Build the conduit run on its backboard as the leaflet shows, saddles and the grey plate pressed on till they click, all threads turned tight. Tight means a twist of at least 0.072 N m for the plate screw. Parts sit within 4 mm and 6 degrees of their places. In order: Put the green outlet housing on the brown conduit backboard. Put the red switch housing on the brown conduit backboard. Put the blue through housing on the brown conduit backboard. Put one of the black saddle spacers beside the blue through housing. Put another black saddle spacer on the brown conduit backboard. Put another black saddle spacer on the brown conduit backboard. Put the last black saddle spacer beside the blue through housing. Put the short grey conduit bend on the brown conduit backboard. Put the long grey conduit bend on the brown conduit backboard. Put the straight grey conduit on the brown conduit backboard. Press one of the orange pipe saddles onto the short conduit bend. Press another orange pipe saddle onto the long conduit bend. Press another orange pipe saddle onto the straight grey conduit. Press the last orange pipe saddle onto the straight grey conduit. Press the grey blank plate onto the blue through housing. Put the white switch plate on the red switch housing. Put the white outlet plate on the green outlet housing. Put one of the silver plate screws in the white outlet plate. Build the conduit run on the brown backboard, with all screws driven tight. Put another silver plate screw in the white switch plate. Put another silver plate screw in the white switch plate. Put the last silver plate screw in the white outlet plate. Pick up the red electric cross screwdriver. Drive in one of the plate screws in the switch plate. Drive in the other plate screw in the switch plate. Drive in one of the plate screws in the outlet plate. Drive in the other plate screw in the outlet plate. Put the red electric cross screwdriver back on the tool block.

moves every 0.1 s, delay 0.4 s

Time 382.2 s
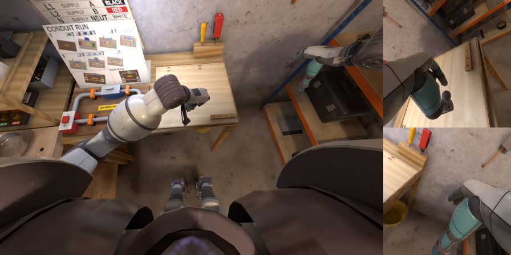C569 R611611351500600499494501600119t521486652i530630654m506630655e664498239 L505639331489598518416500446005t524460634i526424636m509446593e394634270 E497569

L556512501501499500500
L547517500
L531520500
L514518500
hold
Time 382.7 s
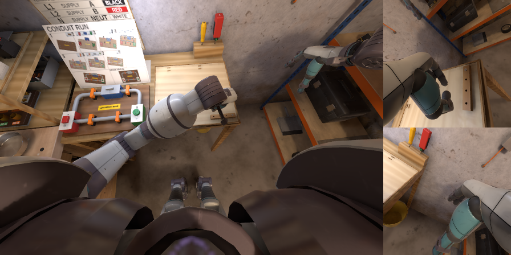C569 R611611351500600499494501600119t521486652i530630654m506630655e664498240 L535640332487598517418499443005t524460634i526424636m509446593e425640279 E497569

L499504500
hold
hold
L505505494500499499500
L509511488
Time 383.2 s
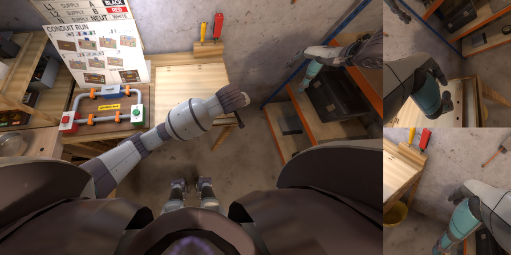C569 R611611351500600500494500600119t521486652i530630654m506630655e664498239 L550648332487598518418499443005t524460634i526424636m509446593e436641279 E497569

L508516488
L504517494500500500500e498503495
L501512498
hold
hold
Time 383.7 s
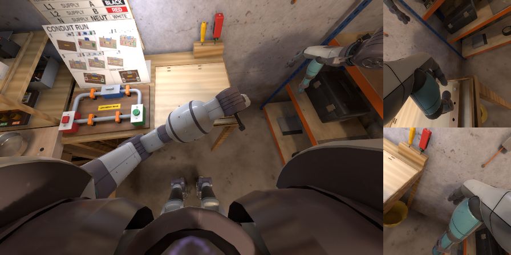C569 R611611351500600500494500600119t521486652i530630654m506630655e664498239 L551650330488598517418500442005t524460634i526424636m509446593e436643276 E497569

hold
hold
Lt500496500i500503501
Lt501494500i501504501
Li501504500
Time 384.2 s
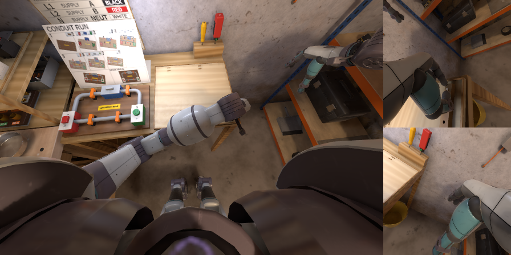C569 R611611351500600500494500600119t521486652i530630654m506630655e664497239 L553655328488598517418500442005t524460634i527424635m509446593e436643275 E497569

Lt500496499i500505500
Lt500497499i500504500
Lt500497500i500504501
Lt500501500i500501501
Lt500500499i500501500m500500499
